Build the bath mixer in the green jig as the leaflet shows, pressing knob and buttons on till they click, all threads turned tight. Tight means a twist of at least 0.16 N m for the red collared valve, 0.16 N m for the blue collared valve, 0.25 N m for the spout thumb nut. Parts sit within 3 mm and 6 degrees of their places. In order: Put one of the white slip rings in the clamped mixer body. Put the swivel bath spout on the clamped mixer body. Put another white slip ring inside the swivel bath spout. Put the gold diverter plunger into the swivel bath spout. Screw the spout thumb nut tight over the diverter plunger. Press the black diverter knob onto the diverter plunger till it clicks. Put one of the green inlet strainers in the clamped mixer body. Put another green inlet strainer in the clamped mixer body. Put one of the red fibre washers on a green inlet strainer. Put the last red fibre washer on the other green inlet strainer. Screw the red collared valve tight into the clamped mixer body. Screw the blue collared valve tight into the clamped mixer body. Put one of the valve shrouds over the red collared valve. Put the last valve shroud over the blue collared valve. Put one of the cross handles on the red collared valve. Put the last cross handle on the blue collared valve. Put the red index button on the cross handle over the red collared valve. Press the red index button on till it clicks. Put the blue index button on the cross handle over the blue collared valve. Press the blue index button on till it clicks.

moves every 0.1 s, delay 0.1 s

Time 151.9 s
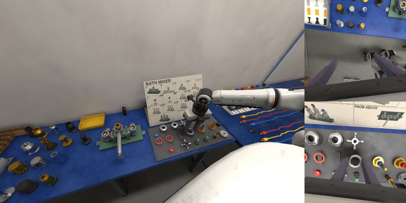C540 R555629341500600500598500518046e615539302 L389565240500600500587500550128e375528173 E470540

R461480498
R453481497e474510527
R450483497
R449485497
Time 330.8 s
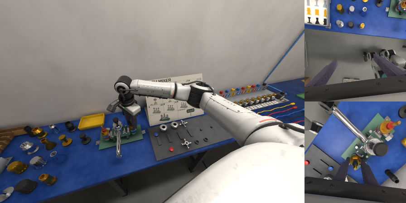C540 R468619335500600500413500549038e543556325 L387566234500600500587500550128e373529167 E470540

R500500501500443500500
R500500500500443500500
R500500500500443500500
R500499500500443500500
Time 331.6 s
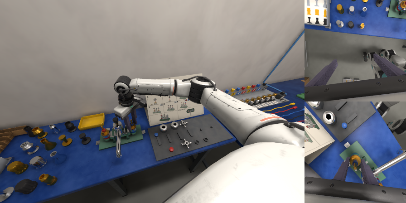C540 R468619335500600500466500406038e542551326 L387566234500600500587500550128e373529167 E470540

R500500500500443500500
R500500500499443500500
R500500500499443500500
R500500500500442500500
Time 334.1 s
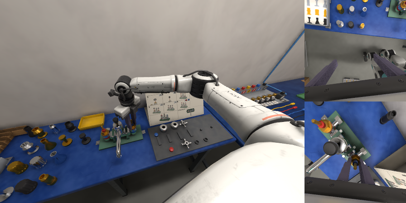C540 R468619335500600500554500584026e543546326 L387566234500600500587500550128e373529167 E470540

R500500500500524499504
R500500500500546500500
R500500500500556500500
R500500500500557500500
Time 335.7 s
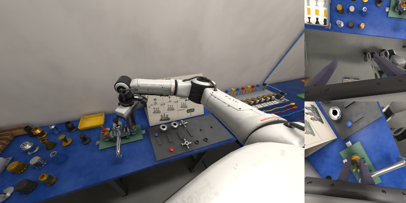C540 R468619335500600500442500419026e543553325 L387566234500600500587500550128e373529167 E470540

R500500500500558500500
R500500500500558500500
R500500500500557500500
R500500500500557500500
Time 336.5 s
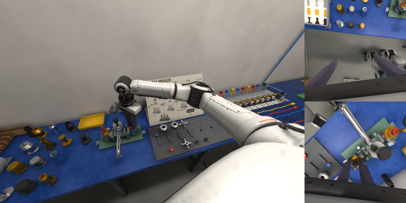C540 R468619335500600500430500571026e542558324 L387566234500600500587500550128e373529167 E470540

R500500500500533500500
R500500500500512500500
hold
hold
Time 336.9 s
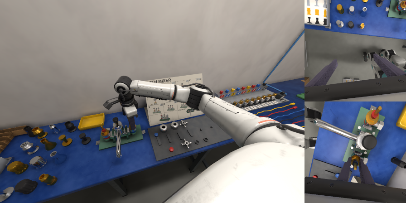C540 R468619335500600500454500589026e542559324 L387566234500600500587500550128e373529167 E470540

R500500500500500500512
hold
hold
hold
R500500500500496500500
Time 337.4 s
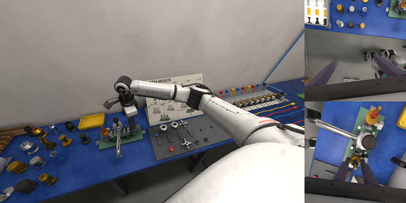C540 R468619335500600500454500589038e542559324 L387566234500600500587500550128e373529167 E470540

R500500500500475500500
R500500500500454500500
R500500500500445500500
R500500500500443500500
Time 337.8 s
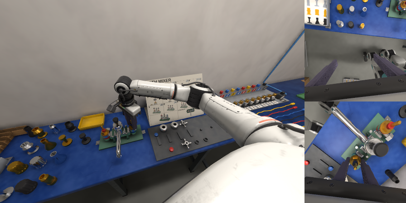C540 R468619335500600500413500549038e542557324 L387566234500600500587500550128e373529167 E470540

R500500500500443500500
R500500501500443500500
R500500501500443500500
R500500500500443500500
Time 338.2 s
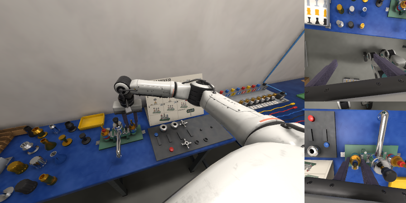C540 R468619335500600500406500465038e543554325 L387566234500600500587500550128e373529167 E470540

R500499500500443500500
R500500500500443500500
R500500500500443500500
R500500500500443500500
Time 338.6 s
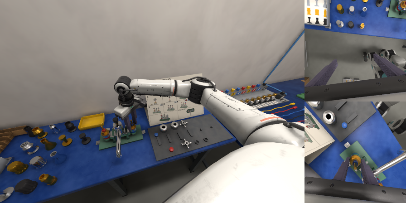C540 R468619335500600500466500406038e543552326 L387566234500600500587500550128e373529167 E470540

R500500500499443500500
R500500499499443500500
R500500499500443500500
R500500500500443500500
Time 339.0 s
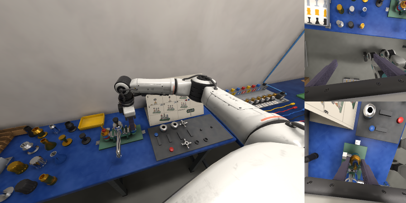C540 R468619335500600500550500414038e543550326 L387566234500600500587500550128e373529167 E470540

R500500500500443500500
R500500500500443500500
R500500500500442500500
R500500500500442500500
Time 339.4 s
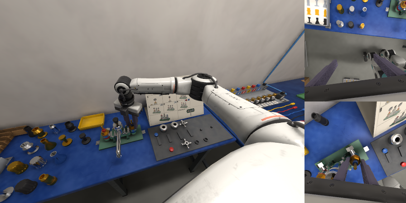C540 R468619335500600500599500483038e543548326 L388566234500600500587500550128e373529167 E470540

R500500500500443500500
R500500500500443500500
R500500500500443500500
R500500500500447500500
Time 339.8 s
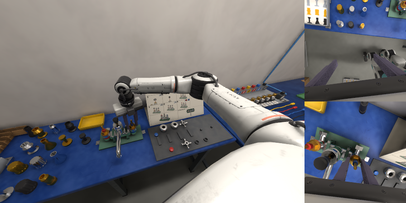C540 R468619335500600500576500565038e543547326 L387566234500600500587500550128e373529167 E470540

R500500500500467500500
hold
hold
hold
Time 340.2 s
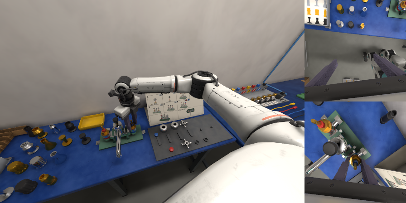C540 R468619335500600500554500584038e543547326 L387566234500600500587500550128e373529167 E470540

R500500500500500500481
hold
hold
hold
hold
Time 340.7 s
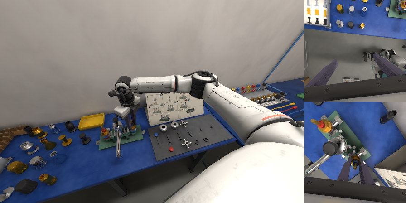C540 R468619335500600500554500584026e543547326 L387566234500600500587500550128e373529167 E470540

hold
R500500500500512500500
R500500500500534500504
R500500500500548500500
R500500500500552500500
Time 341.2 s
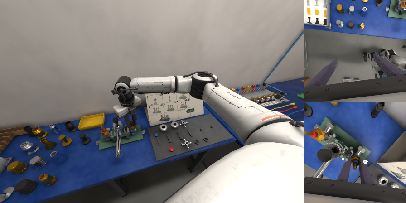C540 R468619335500600500584500554026e543547326 L387566234500600500587500550128e373529167 E470540

R500500500500553500500
R500500500500554500500
R500500500500554500500
R500500500500553500500
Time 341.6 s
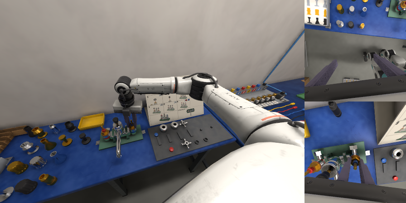C540 R468619335500600500597500475026e543549326 L387566234500600500587500550128e373529167 E470540

R500500500500553500500
R500500500500553500500
R500500500500553500500e499500500
R500500500500553500500
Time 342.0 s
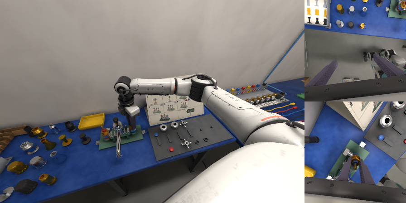C540 R468619335500600500549500413026e543550326 L387566234500600500587500550128e373529167 E470540

R500500500500553500500
R500500500500554500500
R500500500500554500500
R500500500500553500500
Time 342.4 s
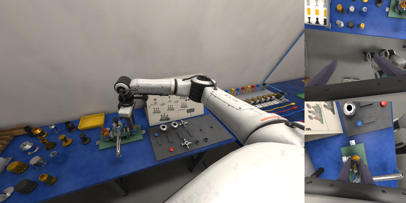C540 R468619335500600500470500405026e543551326 L387566234500600500587500550128e373529167 E470540

R500500500500553500500
R500500500500553500500
R500500500500553500500
R500500500500553500500
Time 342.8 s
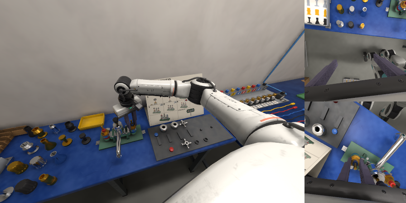C540 R468619335500600500410500456026e543553325 L387566234500600500587500550128e373529167 E470540

R500500500500553500500
R500500500500554500500
R500500500500550500500
R500500500500544500500
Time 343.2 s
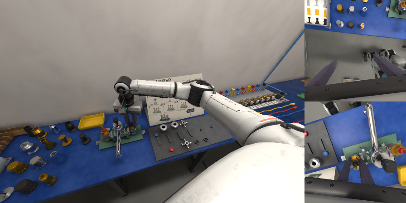C540 R468619335500600500406500533026e543556325 L387566234500600500587500550128e373529167 E470540

R500500500500538500500
R500500500500532500500
R500500500500527500500
R500500500500523500500
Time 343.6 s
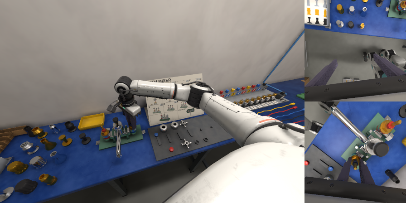C540 R468619335500600500432500573027e542557324 L387566234500600500587500550128e373529167 E470540

R500500500500516500500
R500500500500508500490
hold
hold
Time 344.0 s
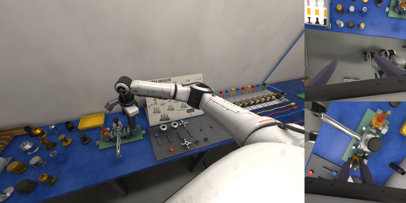C540 R468619335500600500442500582028e543558324 L387566234500600500587500550128e373529167 E470540

hold
hold
hold
hold
R500500500500502500536
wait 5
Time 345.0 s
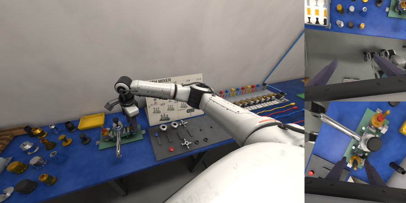C540 R468619335500600500443500582064e543558324 L387566234500600500587500550128e373529167 E470540

hold
hold
R500490500
R500479500
R501470500
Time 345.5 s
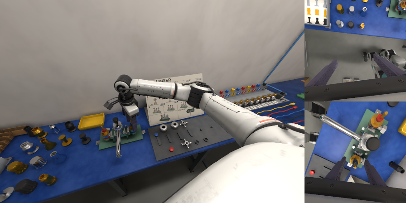C540 R468615335500600500444500583064e542556324 L387566234500600500587500550128e373529167 E470540

R504467501500499500500
R510470502500493499500
R516477503500484499500
R518486503500471500500
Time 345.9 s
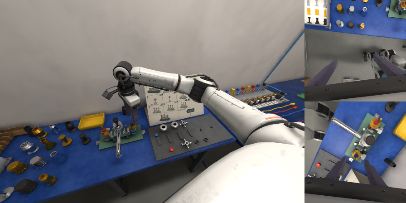C540 R472602336500600500434500575064e545550326 L387566234500600500587500550128e373529167 E470540

R519494503500460500500
R518498503500455500500
R517500503500454500500
R516501503500453500500
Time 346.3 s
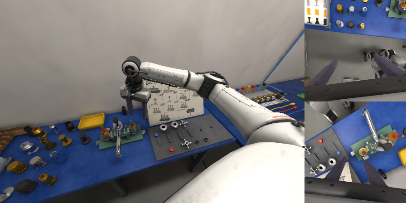C540 R480600337500600500402500520064e554548327 L387566234500600500587500550128e373529167 E470540

R516502502500453499500
R516503502500453499500
R516503503500453500500
R516504503499454500500
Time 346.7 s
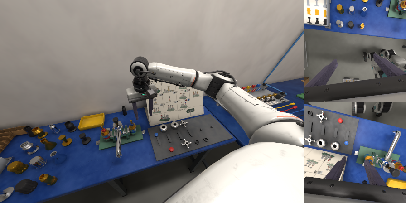C540 R488601338500600501413500450064e561547326 L387566234500600500587500550128e373529167 E470540

R517505503500454500500
R517506503500453500500
R516506503500453500500
R516506502500453499500
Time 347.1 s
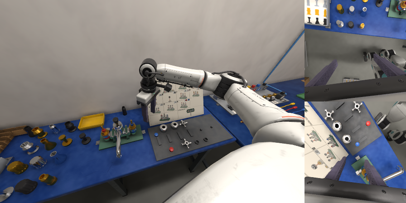C540 R495604339500600500467500406064e568547325 L388566234500600500587500550128e373529167 E470540

R516506502500453499500
R516507503500454500500
R516509503500454500500
R517510503500453500500
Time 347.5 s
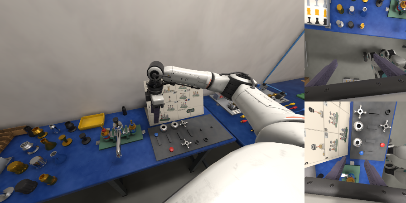C540 R502607340500600500537500407064e575548323 L388566234500600500587500550128e373529167 E470540

R517510503500453500500
R517513503500455499500
R518517503500458499500
R518523503500469500500
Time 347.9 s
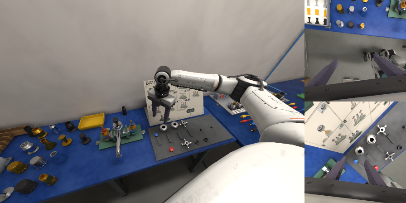C540 R510613342500600500587500451064e582548320 L387566234500600500587500550128e373529167 E470540

R517528502500482500500e514503493
R511528502500492500500
R505524501
R502518500
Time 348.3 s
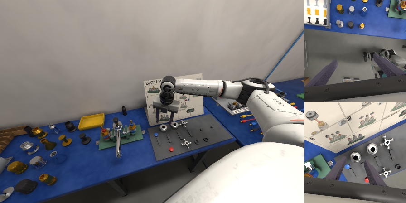C540 R515625342500600500594500467064e586551318 L387566234500600500587500550128e373529167 E470540

R500512500
hold
R500501500
hold
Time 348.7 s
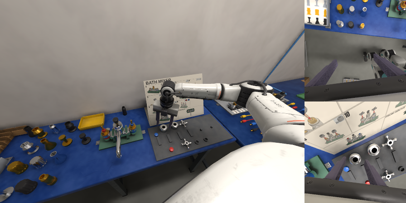C540 R515628342500600500594500467064e586552318 L387566234500600500587500550128e373529167 E470540

hold
R500507500
R500515500
R500518500
R500517500
